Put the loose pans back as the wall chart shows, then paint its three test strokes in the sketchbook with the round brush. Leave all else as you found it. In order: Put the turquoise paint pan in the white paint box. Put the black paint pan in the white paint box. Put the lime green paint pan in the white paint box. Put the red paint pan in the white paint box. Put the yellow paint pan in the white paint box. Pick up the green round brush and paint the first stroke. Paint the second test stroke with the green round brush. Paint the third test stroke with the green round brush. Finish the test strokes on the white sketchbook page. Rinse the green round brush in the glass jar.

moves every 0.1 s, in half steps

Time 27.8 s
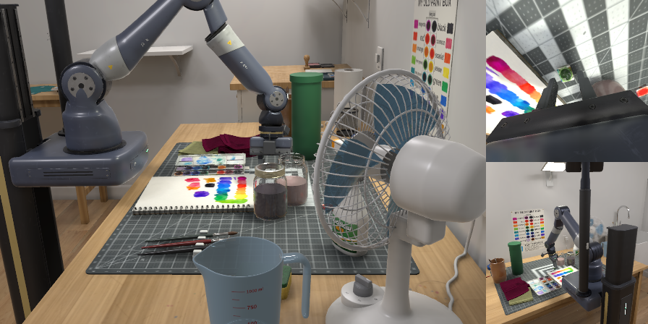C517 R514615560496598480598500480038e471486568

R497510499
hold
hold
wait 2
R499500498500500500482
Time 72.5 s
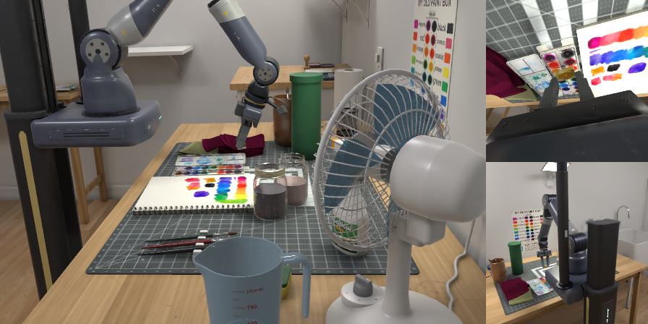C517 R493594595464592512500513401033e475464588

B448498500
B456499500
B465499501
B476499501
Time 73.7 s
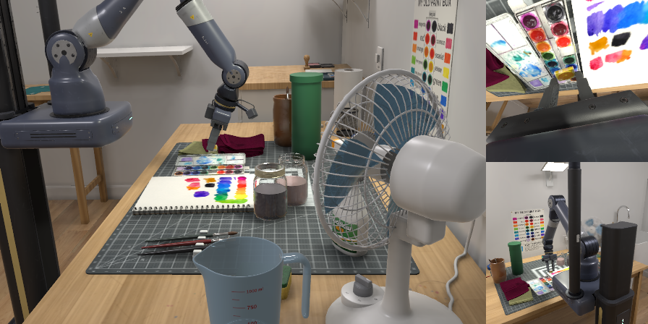C517 R472597595463592512500513401033e454465589

R490580499
R491560501
R496520501
R497500499
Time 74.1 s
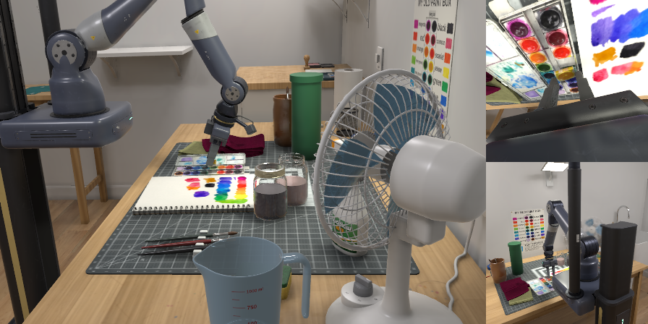C517 R470607595463592512500513401033e459474589

hold
hold
R500514500
R501526502
R500520500
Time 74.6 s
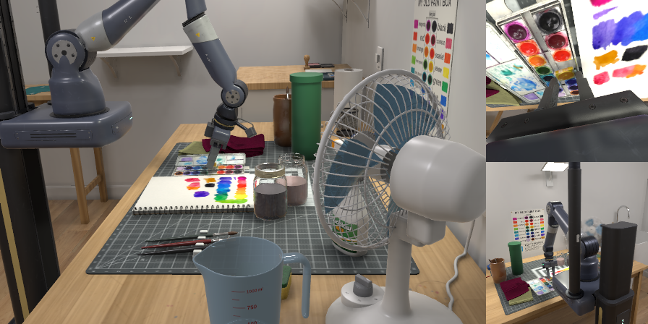C517 R470609595463592512500513401033e461476589

hold
hold
R498498501
hold
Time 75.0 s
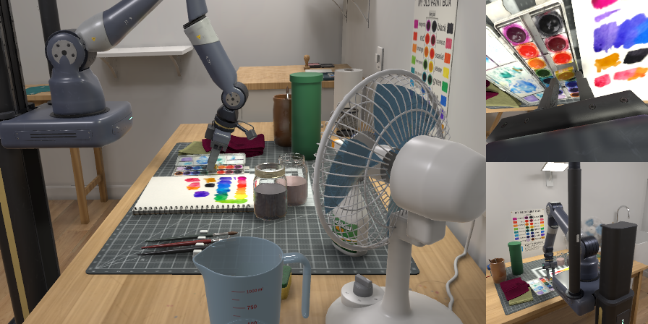C517 R470611596463592512500513401033e461477589

hold
R499506498
R497512499
R497510499
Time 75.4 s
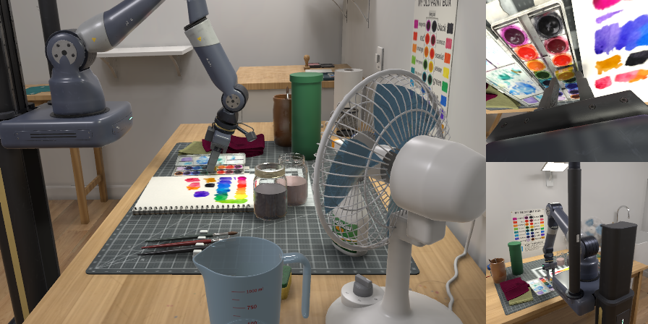C517 R470612596463592512500513401033e462478589

R500506500
R499502498
R496500498
R495500496
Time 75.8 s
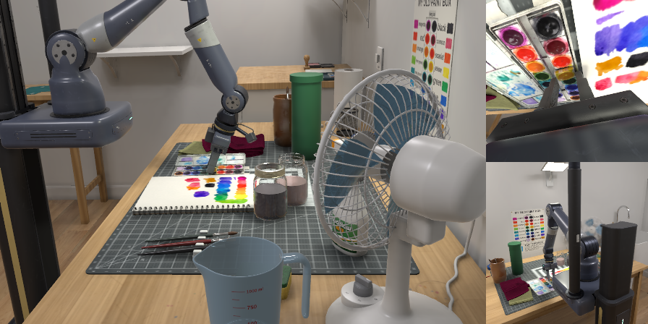C517 R470613596463592512500513401033e462479589

R495500496498500501500
R496500498492500503500
R498502501487500506500
R498502501484500508500
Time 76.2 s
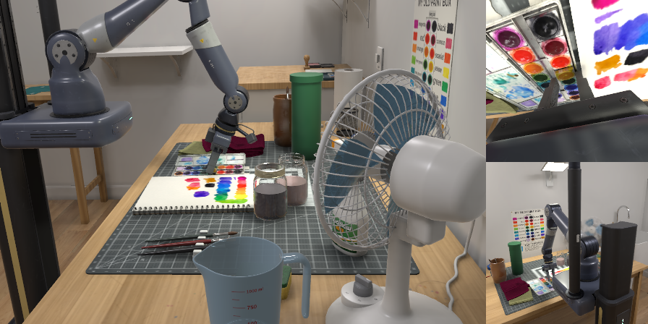C517 R470614595460592506499506400033e463480591

R498500501484500508500
R500500500489500505500
hold
hold
hold
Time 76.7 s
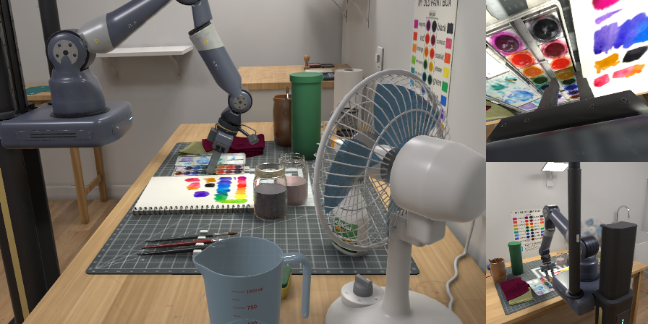C517 R470614595457590500499500400033e463482594

hold
hold
R497500499
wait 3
R497498499500500500510
R497498499500500500506
hold
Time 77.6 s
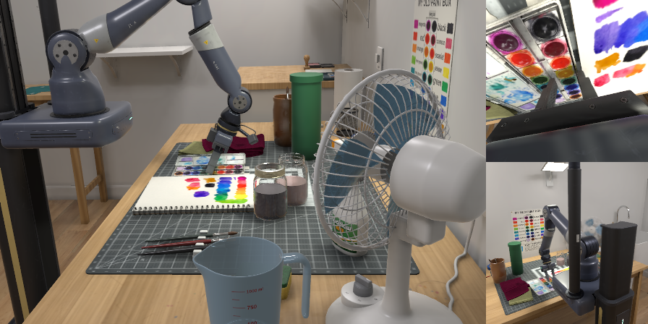C517 R470614596457590500499500400039e463482594

hold
hold
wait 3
R508454494502506499500
R515414490502514499480
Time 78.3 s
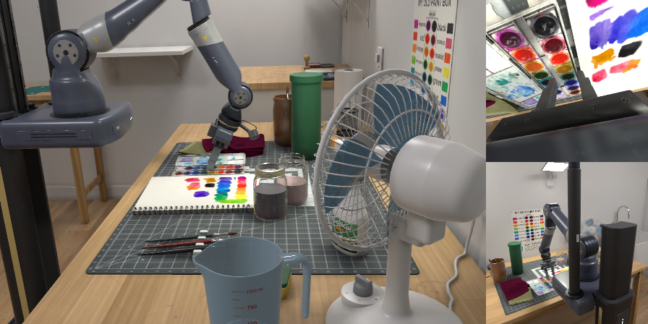C517 R471610595457590501498500400039e462479593

R511426481504524499500
R502458474506532501500
R497482466506536501500
R494492463504538499500
